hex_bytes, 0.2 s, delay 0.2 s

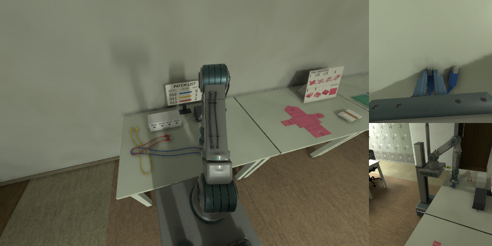R 152 799 442, 8 100 -1, -7 0 -100, 12. Base. Camera 813, 0 76 65, 100 0 0

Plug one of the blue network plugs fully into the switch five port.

8367F87487FE801829FF2800800800
